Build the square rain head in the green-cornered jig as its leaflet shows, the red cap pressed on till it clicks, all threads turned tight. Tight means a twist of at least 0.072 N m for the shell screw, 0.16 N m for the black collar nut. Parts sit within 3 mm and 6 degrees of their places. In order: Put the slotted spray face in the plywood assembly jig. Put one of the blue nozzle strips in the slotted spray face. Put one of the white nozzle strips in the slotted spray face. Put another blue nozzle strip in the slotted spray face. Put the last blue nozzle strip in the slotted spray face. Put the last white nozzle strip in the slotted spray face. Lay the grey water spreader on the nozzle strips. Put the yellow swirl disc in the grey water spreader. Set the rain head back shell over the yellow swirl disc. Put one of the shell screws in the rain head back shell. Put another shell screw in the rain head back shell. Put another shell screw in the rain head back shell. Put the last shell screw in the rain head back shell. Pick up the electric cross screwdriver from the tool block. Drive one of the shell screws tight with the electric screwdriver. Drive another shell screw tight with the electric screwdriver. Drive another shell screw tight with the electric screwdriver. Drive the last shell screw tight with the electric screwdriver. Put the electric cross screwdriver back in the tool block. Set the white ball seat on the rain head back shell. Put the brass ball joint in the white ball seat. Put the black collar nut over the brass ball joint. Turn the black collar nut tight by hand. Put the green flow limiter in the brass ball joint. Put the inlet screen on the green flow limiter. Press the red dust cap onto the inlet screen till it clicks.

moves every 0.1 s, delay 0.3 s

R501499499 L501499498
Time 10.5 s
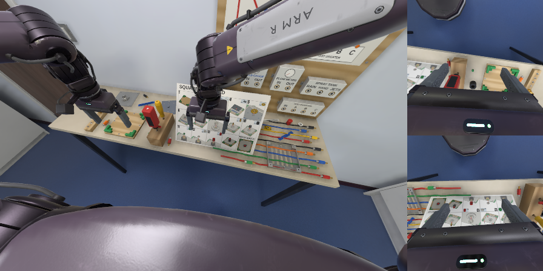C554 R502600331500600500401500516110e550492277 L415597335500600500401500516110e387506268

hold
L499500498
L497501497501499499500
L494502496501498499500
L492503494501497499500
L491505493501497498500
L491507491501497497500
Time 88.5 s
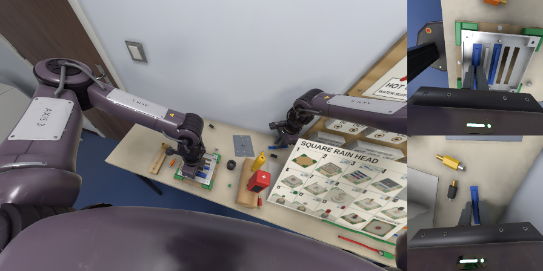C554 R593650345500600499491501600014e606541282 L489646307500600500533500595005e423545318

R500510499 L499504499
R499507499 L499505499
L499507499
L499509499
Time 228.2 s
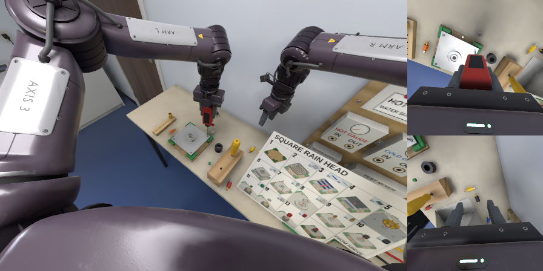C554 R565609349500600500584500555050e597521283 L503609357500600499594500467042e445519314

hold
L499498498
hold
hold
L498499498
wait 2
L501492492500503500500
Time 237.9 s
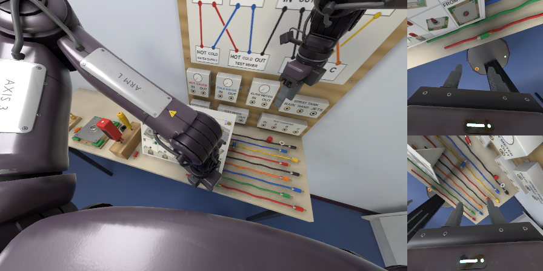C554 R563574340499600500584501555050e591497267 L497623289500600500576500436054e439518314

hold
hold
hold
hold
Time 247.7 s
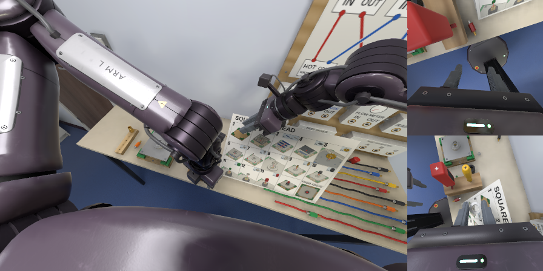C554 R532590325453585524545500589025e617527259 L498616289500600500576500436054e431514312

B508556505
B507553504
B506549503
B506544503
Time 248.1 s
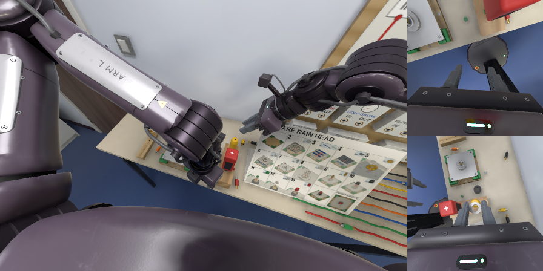C554 R532590325453585524545500589025e618527259 L498616289500600500576500436054e432514312

B506539503
B505534503
B503528502
B503523502
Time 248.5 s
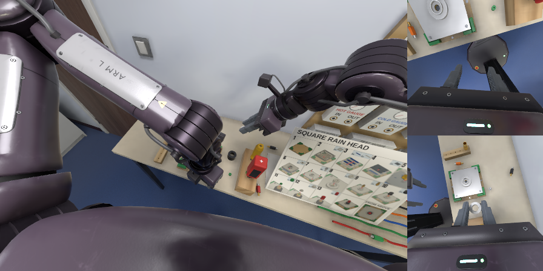C554 R532590325453585524545500589025e619527258 L498616289500600500576500436054e434514312

B502517502
B501511501
hold
hold
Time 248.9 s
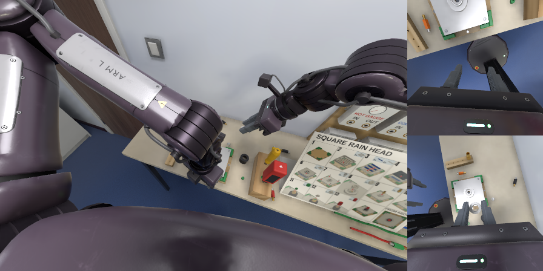C554 R532590325453585524545500589025e620527258 L498616289500600500576500436054e435514312

hold
hold
hold
hold
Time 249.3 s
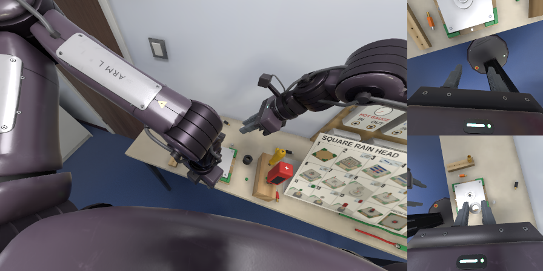C554 R532590325453585524545500589025e620527258 L498616289500600500576500436054e435514312

hold
hold
hold
R494508499 L494498510500500500494
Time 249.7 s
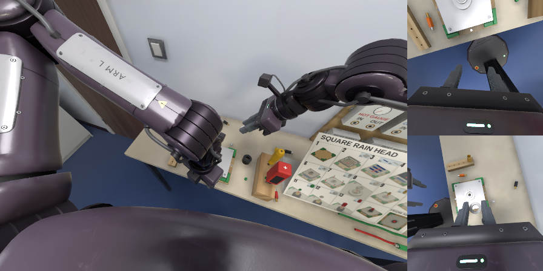C554 R532590325453585524545500589025e620527258 L498616289500600500576500436054e435514312

R488519499 L488497523
R483530500 L483501534
R480537501 L479508541
R479544501 L478512545500500500494
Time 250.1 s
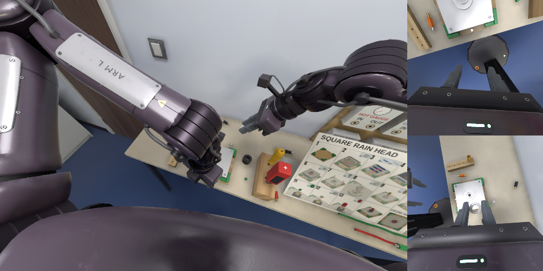C554 R530593326453585524545500589025e619528261 L496615293500600500576500436054e430514311

R479547500e487514527 L478513546e481508498
R480546499 L478514546501500500494e485507498
R481542499 L479514545e489509500
R483537499 L479514545e493510501
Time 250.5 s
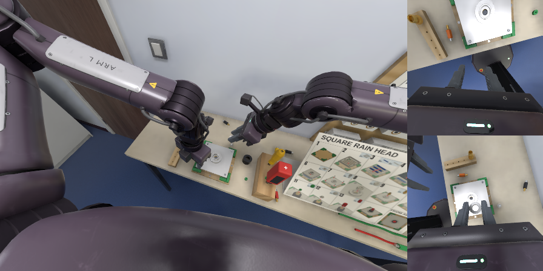C554 R523610326453585524545500589025e615534271 L488619311500600499576499436042e420518310

R486533500 L478515545e496511503
R489529499 L480515544e495519506
R492524499 L481515541e498520507
R496519499 L483515535501500500497e500518506
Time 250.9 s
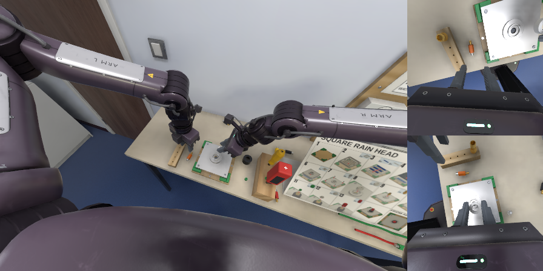C554 R515628326453585524545500589025e609541280 L478625331500600499576500435036e416522310

R499514499 L487515527501500500497e503519507
R500507498 L494517514e504519507
R501502498 L498519503500500500497
L500512499
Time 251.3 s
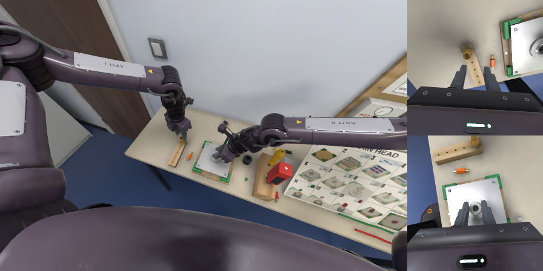C554 R512639326453585524545500589025e606546283 L470633348500600500576500435036e415530312

hold
hold
hold
hold
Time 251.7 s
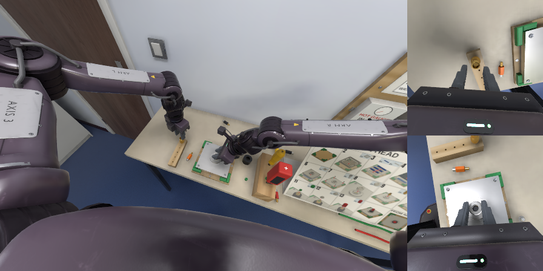C554 R512640326453585524545500589025e606546283 L469639351500600499576500435033e415534313

hold
L501499499
R501500499 L502499498
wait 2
L500499499
hold
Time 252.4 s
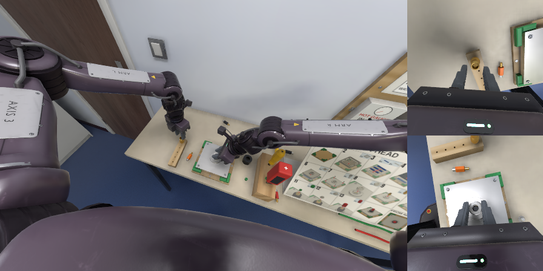C554 R512640326453585524545500589025e606546283 L470639351500600500576500435033e415534314

L500500499
R499500499 L500507499
R499501499500500501500 L499515499501500500500
R499502499 L499515499
R500502499 L500512500
R500504499 L500506499
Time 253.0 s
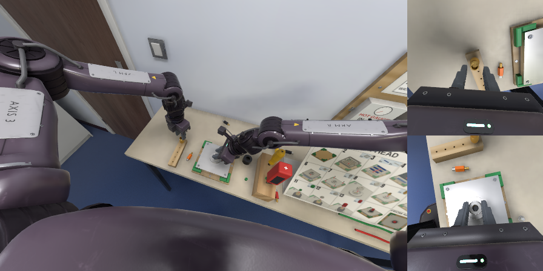C554 R512640326453585524545500589025e606547283 L470641351500600500576500435033e416536314

R500505499
R500505499
R500506499
hold
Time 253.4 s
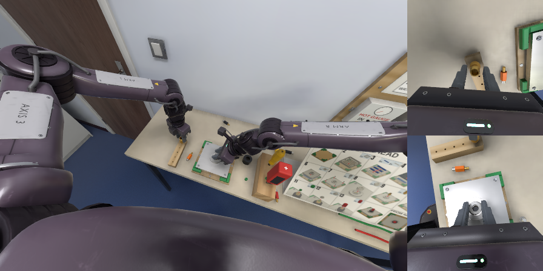C554 R512642326452585524545500589025e606548283 L470646351500600500576500435033e416538315

hold
hold
hold
L499500500
hold
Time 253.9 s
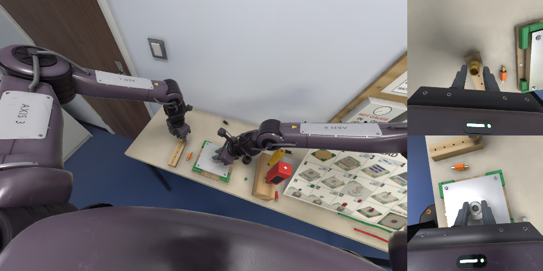C554 R512643326452585524545500589025e606548283 L469646351500600500576500435033e416538315

L499500500
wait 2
R499499500
R499495500
R498492500
R499492499
R500495498
hold
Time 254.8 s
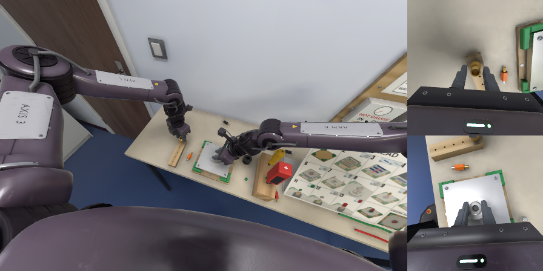C554 R512641326452585524545501589025e606547283 L469646351500600500576500435033e416538315

hold
hold
R500501499497500494500
R500501499495500489500
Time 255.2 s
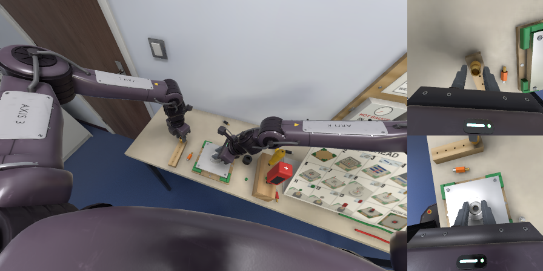C554 R512640326452585524545500589025e606547283 L469646351500600500576500435033e416538315

R499501500494501487500
R500501499494501488500
R501500499496501492500
hold
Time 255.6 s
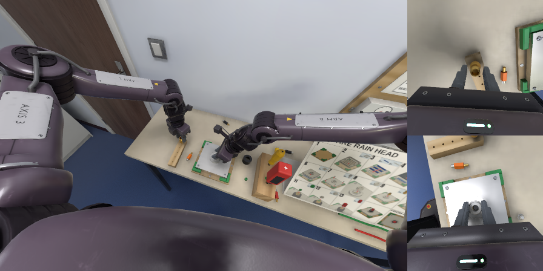C554 R512641326464591519546500589025e599544289 L469646351500600500576500435033e416538315

hold
hold
R500500499
R500501499
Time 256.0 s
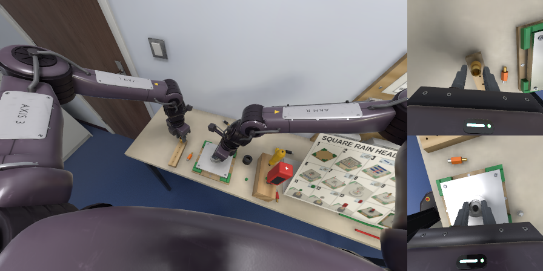C554 R512641326471594515547500588025e595542291 L470646351500600500576500435033e416538315

R500501498
R500501498
R500503499
R500505499
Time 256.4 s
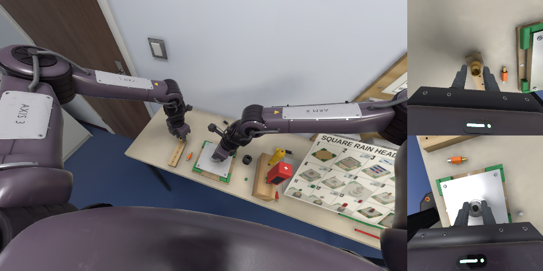C554 R512641326470594515547500588025e595542291 L470646351500600500576500435033e416538315

R500505499
R501504499
R501502499
hold
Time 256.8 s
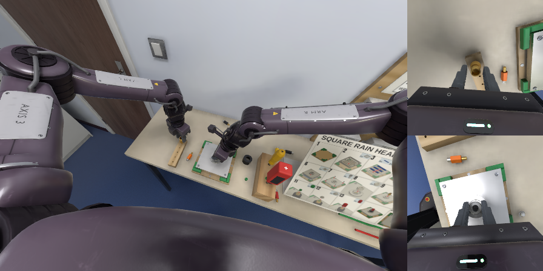C554 R512643326470594515547500588025e594543292 L469646351500600500576500435033e416538315

hold
R501500499500500500510 L500499499500500500494
R501500499500500500509
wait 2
L500499499500500500494
hold
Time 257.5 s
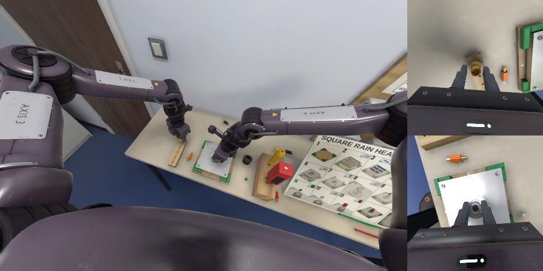C554 R512644326470594515547500589025e595544292 L469646351500600500576500435033e416538315

L500499499500500501494
hold
hold
hold
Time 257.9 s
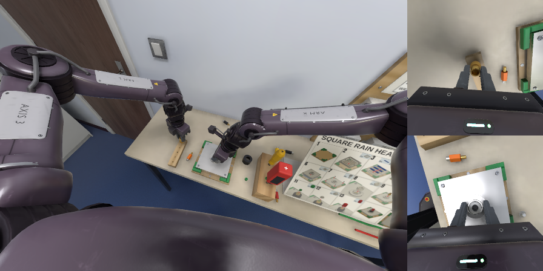C554 R512644326470594515547500588034e595544292 L469646351500600500576500435020e417538315

R501496498500502500500 L500499498500500500494
R502489498500506499500
R505485499500510498500
R508487500499513498500
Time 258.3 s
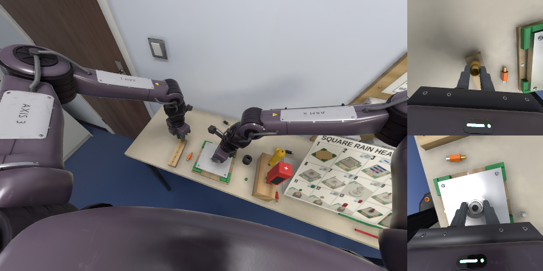C554 R512644326470594515547500588034e595544291 L469646351500600500576500435020e417538315

R512490502498515498500
R514491503498515498500e500494499 L501499499
R516492504498515497500e500492499
R519492504498516497500
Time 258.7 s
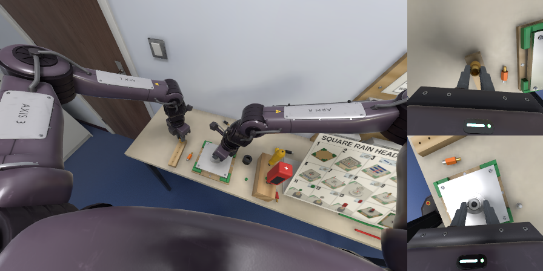C554 R515639326476595519561500579034e596541291 L469646351500600500576500435019e417538315

R519492504498516498500
R519492504497515499500
R520492504497515498500
R520492504497516498500
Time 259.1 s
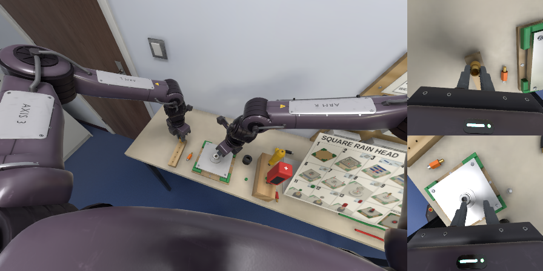C554 R522635329484596521578500563034e597538289 L469646351500600500576500435019e417538315

R520492504498516498500 L500494499
R520492504498515499500 L500484499
R520492503497515499500 L507477494
R520493503497516499500 L520477487
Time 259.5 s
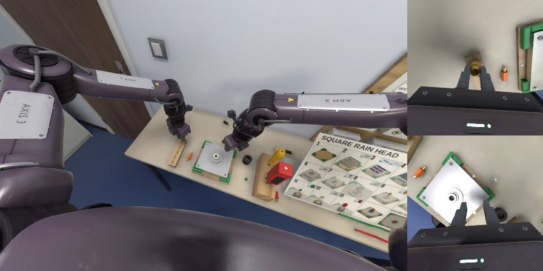C554 R531632331491598519591500542034e599537287 L469646351499600500576500435019e417537315

R520493504497516499500 L533481480500500500500
R520493504497515499500 L540484476e524491506
R520492504497515500500 L544485474
R520492503497516500500e502496497 L545486474
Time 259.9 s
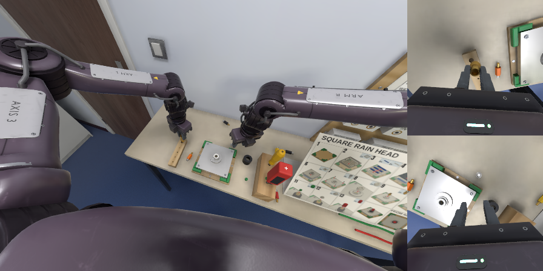C554 R539629333497599517598500520034e602536285 L475637348500600500576500436019e419534315

R519493503497516500500e500493498 L542488474
R518494503497515500500e499490498 L538490475
R518494504497515500500e498491499 L534491478
R517494503497515500500 L531492481
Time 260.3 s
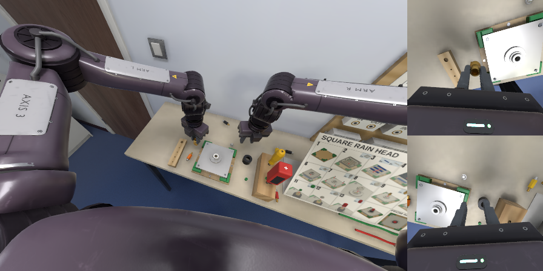C554 R548626335500599512600500495034e603534283 L494631337499600500576500436019e431530317

R515495503497515500500 L526497485500500499500
R514496503497516501500e498494500 L518504488
R513497502497516501500e497492500 L510509492
R511497502498515501500 L503512497
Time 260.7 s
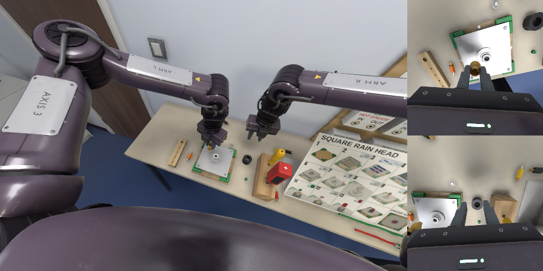C554 R556623337502600507596500473034e604531282 L509628328500600500576500436019e442530318

R509500501498515501500 L499510499
R507503501497515501500 L499505499
R504504500498512501500
R501501499
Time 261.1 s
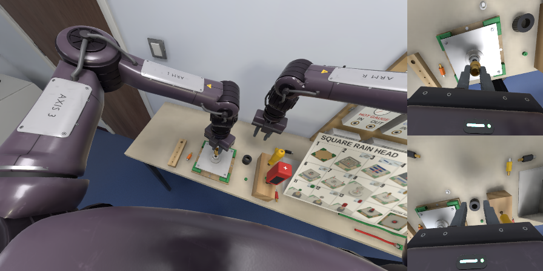C554 R562623339501600503587500450034e604530281 L513632326500600500577500436019e446533319

R499499499500501500500
hold
hold
R499499499
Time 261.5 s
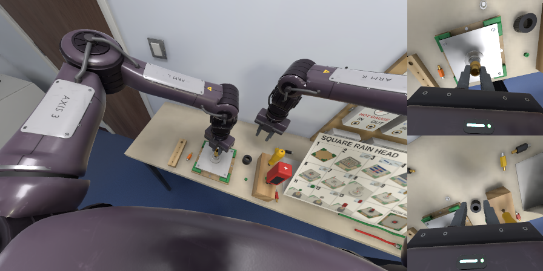C554 R563624339500600500579500439034e604531281 L513633326500600500576500436019e446533319

hold
hold
R498499499
hold
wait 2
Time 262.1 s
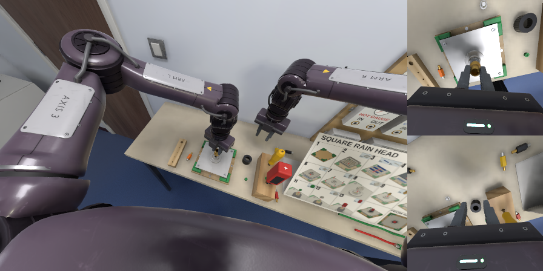C554 R563624339500600500579500439034e604531281 L513633326500600500576500436019e446533319

L498500498
L497501498
R499499498 L497502498
L498503499
L498504499
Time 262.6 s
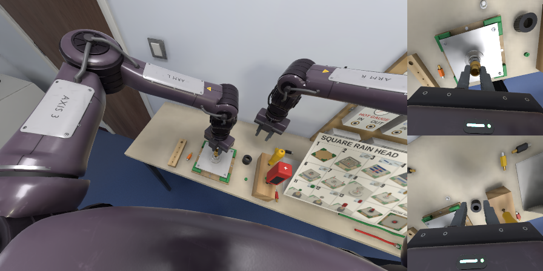C554 R563624339500600500579500439034e604531282 L513633326500600500576500436019e445534319

L499505499
L499506499
L499505499
hold
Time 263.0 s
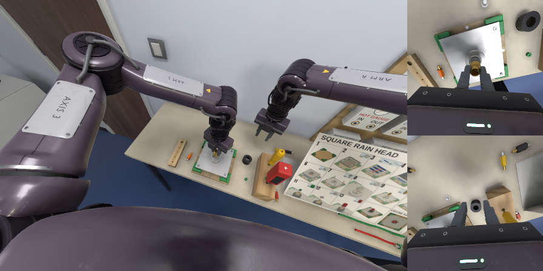C554 R563624339500600500579500439034e604531281 L512635326500600500576500436019e445535319

hold
R499499499500500500520 L499500499500500500511
hold
hold
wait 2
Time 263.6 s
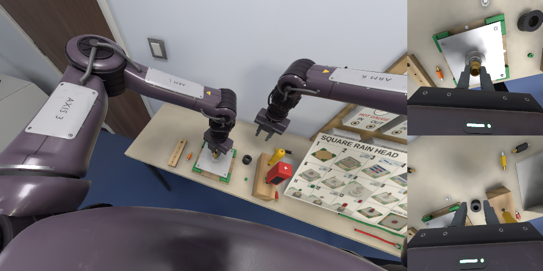C554 R563624339500600500579500439034e604531282 L512637326500600500576500436019e446536320

hold
R498499499500499500500 L499497499
R492500501500493500500 L499489499500497500500
R486501502500486500500 L499481499500493500500
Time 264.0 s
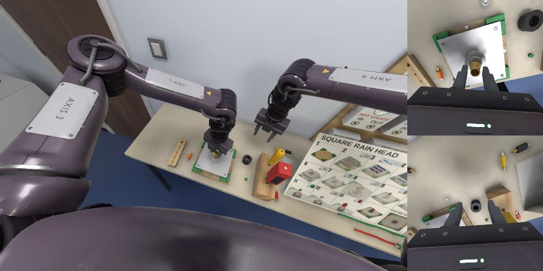C554 R563624339500600500579500439054e604531281 L512637325500600500576500436030e446536319

R481504503500482500500 L494483502500488500500
R478508504500482500500 L489489505500484500500
R476512504500482500500 L484494509500482500500
R475515502501482500500 L482498511500482500500
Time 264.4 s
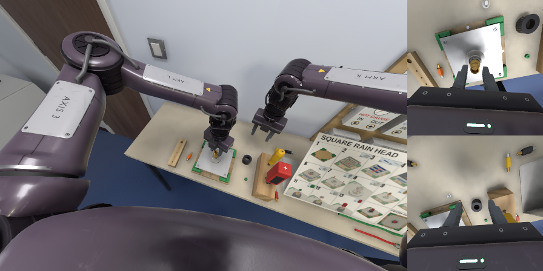C554 R559624340500600500587500451054e601531284 L512632326500600500581500441030e444533319

R480518493501482500500e487504510 L481500511500482500500
R488520484500482500500 L480499511500482500500
R498517479500482500500 L480499511501482500500
R506514477500483500500 L481500511501482500500e488495497
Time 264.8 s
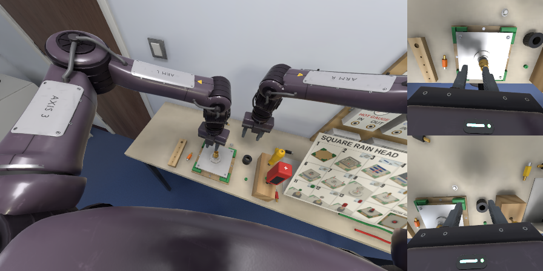C554 R549631341500600500597500477054e595533289 L506630330500600500594500465030e437534319

R509512478501483500500 L482501511500481500500e491490496
R509511480500482500500 L481500512500481500500
R507510483500482500500 L480501512500482500500
R504511487500483500500 L479502512500482500500
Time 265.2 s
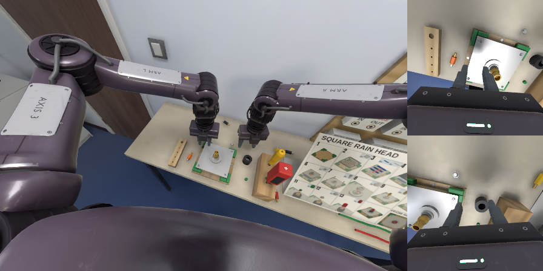C554 R550638333500600500600500504054e599534287 L497630335500600500600500493030e430532318

R502513492500485500500 L479501513500482500500
R500513497500489500500 L480501512500482500500
R500508499500494500500 L481502512500482500500
R500502499 L481502512500482500500
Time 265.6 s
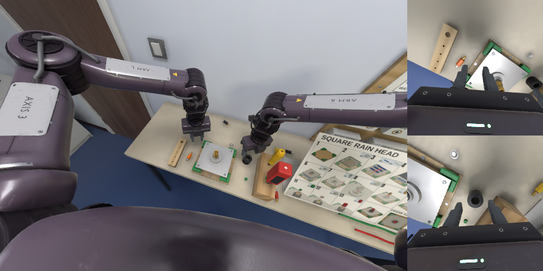C554 R552643326500600500595500530054e601535286 L489631341500600500598500521030e423534316

L481502511500482501500
L482502510500482501500
L484502510500481500500
L486503509500481500500
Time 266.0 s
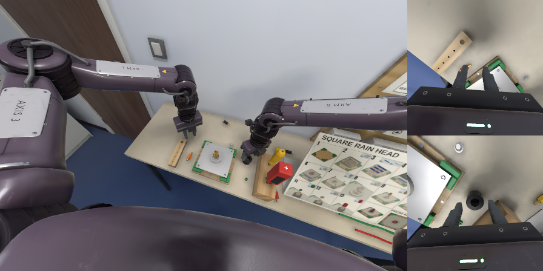C554 R552646326500600500593500538054e600536286 L480632347500600500588500547030e418536315

L487504507501482500500
L489504506501482500500e496503499
L491505505500482500500e501503501
L494506503500483500500
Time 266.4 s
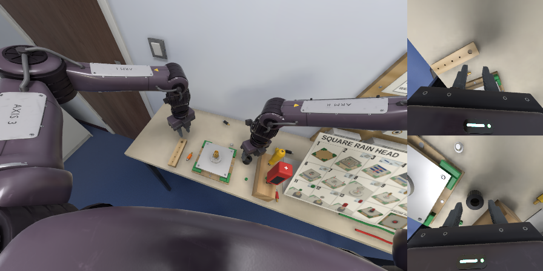C554 R552646326500600500593500538054e601536286 L474633352500600500571500570030e415539314

L497504501500490500500
L499501500
L500499499
hold
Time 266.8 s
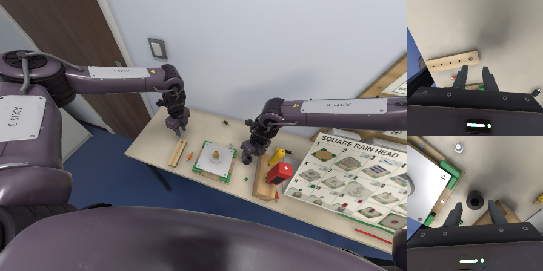C554 R552646326500600500593500538054e601536286 L470636354500600500551500586030e414540314

hold
hold
L500499498
R501499499
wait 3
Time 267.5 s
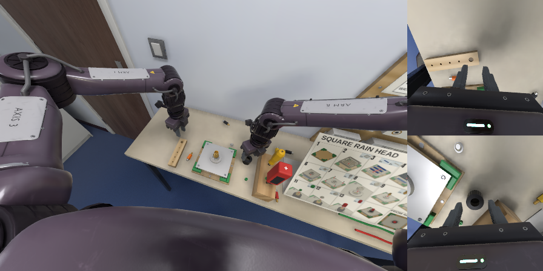C554 R553646326500600500593500538054e601536286 L470636354500600500551500586030e414540314

R500508498
R500515498
R500517498 L501499499
R499515498
R499512498
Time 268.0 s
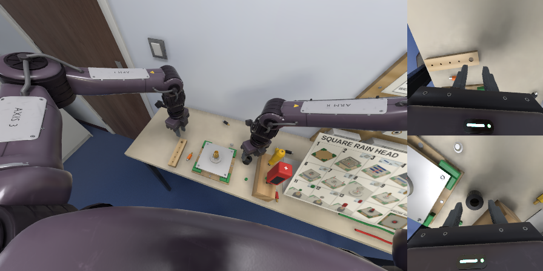C554 R553649326500600500593500538054e600538287 L470636354500600500551500586030e414540314

R500509499
hold
R500501499
hold
